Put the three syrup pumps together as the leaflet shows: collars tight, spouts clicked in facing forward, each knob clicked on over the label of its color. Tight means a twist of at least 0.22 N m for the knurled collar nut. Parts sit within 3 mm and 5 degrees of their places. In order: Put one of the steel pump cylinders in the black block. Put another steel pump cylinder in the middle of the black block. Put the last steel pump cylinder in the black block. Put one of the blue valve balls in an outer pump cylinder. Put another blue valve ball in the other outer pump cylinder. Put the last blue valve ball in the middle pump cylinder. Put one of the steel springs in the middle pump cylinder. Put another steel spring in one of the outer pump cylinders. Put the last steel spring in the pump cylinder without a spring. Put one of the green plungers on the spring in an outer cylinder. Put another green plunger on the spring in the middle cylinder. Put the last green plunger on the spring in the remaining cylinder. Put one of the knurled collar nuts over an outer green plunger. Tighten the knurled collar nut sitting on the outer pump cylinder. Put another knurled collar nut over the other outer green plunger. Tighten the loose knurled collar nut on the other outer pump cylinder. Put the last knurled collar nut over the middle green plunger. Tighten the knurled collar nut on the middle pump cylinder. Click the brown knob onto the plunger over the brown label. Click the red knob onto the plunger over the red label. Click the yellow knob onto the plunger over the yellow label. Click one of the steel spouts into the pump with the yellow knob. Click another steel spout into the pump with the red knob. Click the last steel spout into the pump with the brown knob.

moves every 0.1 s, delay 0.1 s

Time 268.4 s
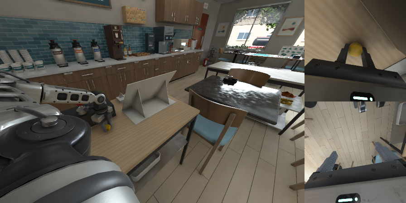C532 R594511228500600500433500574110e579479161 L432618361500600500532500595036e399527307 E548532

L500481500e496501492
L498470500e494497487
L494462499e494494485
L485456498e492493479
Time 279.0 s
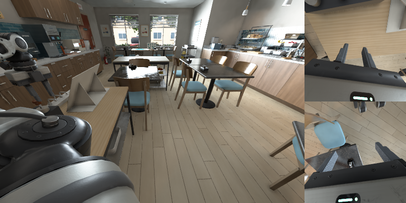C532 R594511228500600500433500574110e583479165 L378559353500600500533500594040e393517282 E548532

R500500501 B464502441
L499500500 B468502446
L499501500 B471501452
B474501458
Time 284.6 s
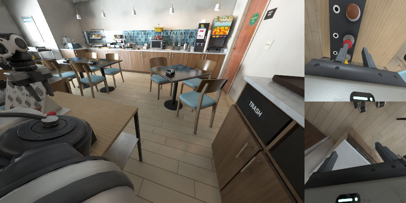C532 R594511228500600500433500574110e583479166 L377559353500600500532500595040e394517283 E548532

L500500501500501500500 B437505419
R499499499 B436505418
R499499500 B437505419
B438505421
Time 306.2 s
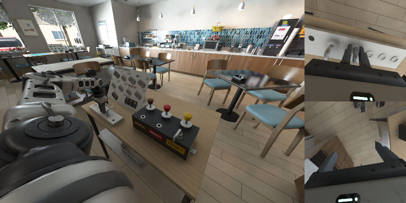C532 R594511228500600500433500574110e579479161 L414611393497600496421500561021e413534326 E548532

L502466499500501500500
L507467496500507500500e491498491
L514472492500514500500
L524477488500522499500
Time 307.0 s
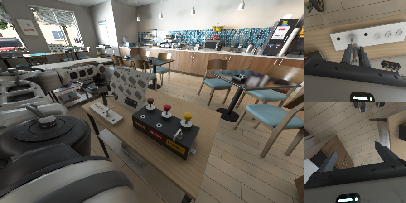C532 R594511228500600500433500574110e579479161 L427589386495600499455499589021e406530319 E548532

L537491481500535499500
L538493481500535499500
L538494482499535499500
L538495482499535499500
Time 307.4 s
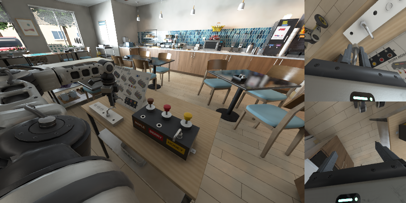C532 R594511228500600500433500574110e579479161 L443585378496600501506499600021e406529317 E548532

L537496481499535499500
L537497481499536499500
L537497481499535499500
L538497481499535499500
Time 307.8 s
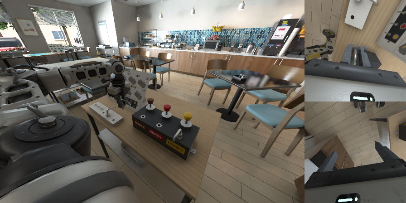C532 R594511228500600500433500574110e579479161 L460583370498600502556500583021e408530320 E548532

L538498481499535499500
L537499481499535500500
L537499481500535500500
L537499481499535499500
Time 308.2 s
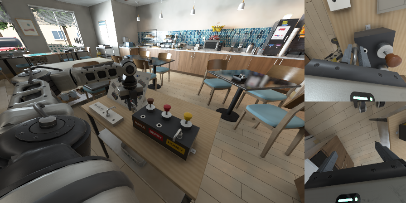C532 R594511228500600500433500574110e579479161 L476582362499600502590500543021e413532326 E548532

L537500481499535499500
L537501481499535500500
Re500500499 L537501481499535500500e527505518
L534502483499533500500
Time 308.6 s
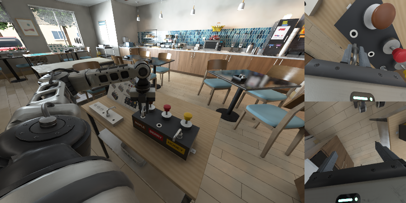C532 R594511228500600500433500574110e579479161 L492582354500600501600500491021e423536334 E548532

L531502485500529499500
L525504487500524500500
L520505490500519500500
L513506493499512500500
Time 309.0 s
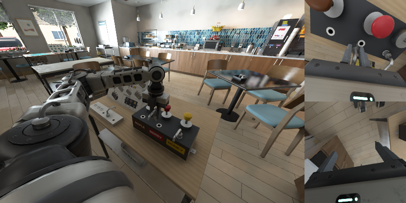C532 R594511228500600500433500574110e579479161 L505583347500600500586500450021e434538340 E548532

L506507496499506500500
L502505499
hold
hold
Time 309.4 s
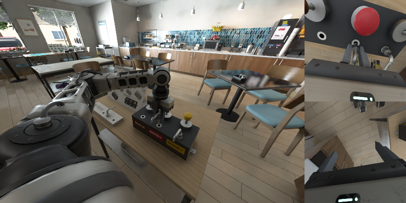C532 R594511228500600500433500574110e579479161 L509586345500600499580500439021e437539342 E548532

hold
L500504499
L500508498
L500510499
L500511500
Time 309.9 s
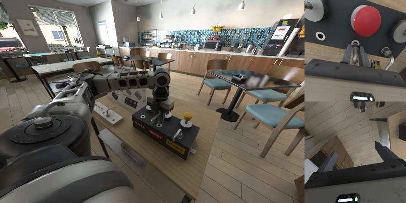C532 R594511228500600500433500574110e579479161 L509587345500600499580500440021e437540342 E548532

L500513500
L500515500
L500513500
L500510500
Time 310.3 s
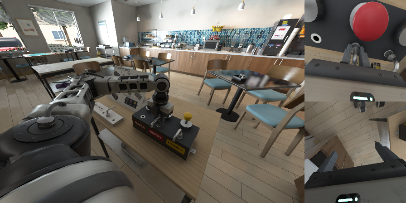C532 R594511228500600500433500574110e579479161 L509592345500600499580500440021e437541341 E548532

hold
L500510500500500500500
hold
hold
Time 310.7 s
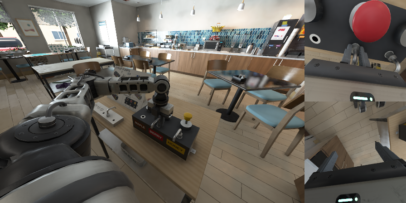C532 R594512228500600500433500574110e580479161 L509593345500600500580500440021e437541342 E548532

L500505500
L500500500
L500498500
L500496500
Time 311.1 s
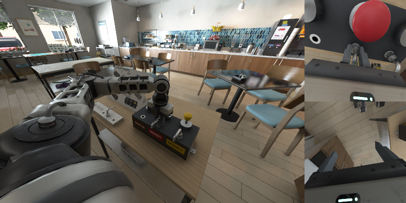C532 R594511228500600500433500574110e579479161 L509593345500600500580500440021e437541341 E548532

hold
hold
L500498500
L500499500500500500510
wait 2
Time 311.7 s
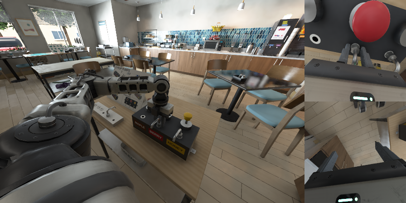C532 R594511228500600500433500574110e579479161 L509593345501600500580500440031e437541341 E548532

hold
L500500500
L500492499
L500483499
L500473500
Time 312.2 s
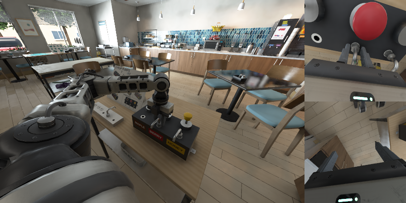C532 R594511228500600500433500574110e579479161 L509591345500600500580500440031e437541341 E548532

L499468501500499500500
L494470503500494500500
L488477505500487500509
L480484509500479500500
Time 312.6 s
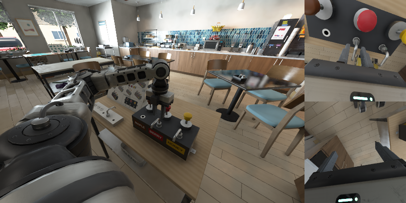C532 R594511228500600500433500574110e579479161 L507578346501600501583500445031e437538341 E548532

L475490512500472500500
L471495515500468500500
L468499516500466500500
L467502516500464500500
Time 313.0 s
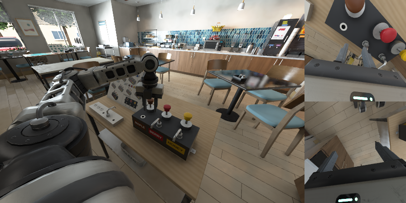C532 R594511228500600500433500574110e579479161 L496574351501600501599499484040e428536337 E548532

L467503516501464501500
L467504516501465501500
L467505516501465500500
L467506515500464500500
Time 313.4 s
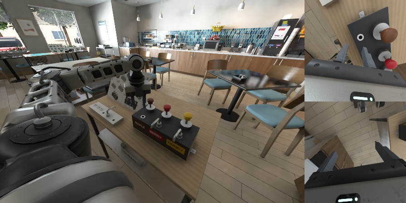C532 R594511228500600500433500574110e579479161 L482576358500600502593500536040e417534330 E548532

L467507516500464501500e483498486
L467508516500465501500e486499486
L467508516501465501500e487498486
L467509515501464501500e488498487
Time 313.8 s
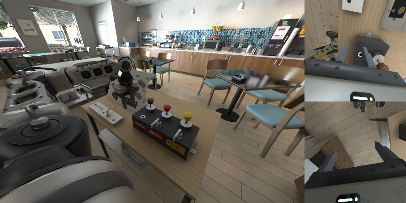C532 R594511228500600500433500574110e579479161 L469578364499600501567500575040e410532323 E548532

L467509515500464501500
L467509516500465501500
L467511515500465501500
L467511515501464501500
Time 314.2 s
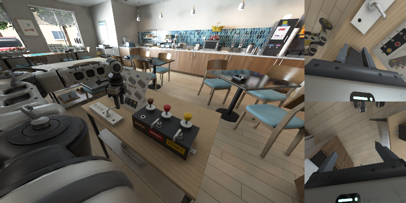C532 R594511228500600500433500574110e579479161 L453583371497600500512500599040e406531318 E548532

L468511515500464501500
L468512515500465501500
L468513515500465501500
L469513514500467501500
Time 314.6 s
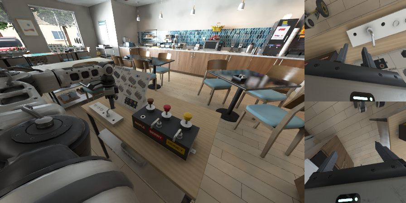C532 R594511228500600500433500574110e579479161 L439588378496600498460500592040e405530316 E548532

L473512513500471501500
L478511511500476500500
L483510508500481500500
L489510505501488501500
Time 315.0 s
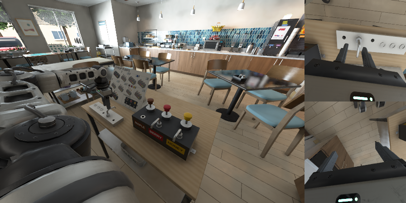C532 R594511228500600500433500574110e579479161 L428593383497600496426501568040e405530317 E548532

L494509503501494501500
L498505502500498500500
hold
L500500500500500500500
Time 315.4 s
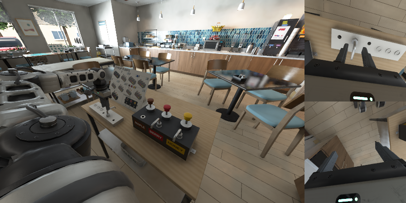C532 R594511228500600500433500574110e579479161 L426596384497600496421500561040e406530318 E548532

hold
L500501499
L500508499
L500517499
L501524500
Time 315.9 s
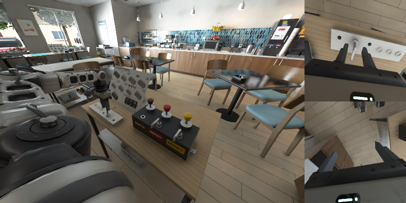C532 R594511228500600500433500574110e579479161 L426599384497600496421500561040e406530318 E548532

L500528500
L500525500
L500519500
L500511500
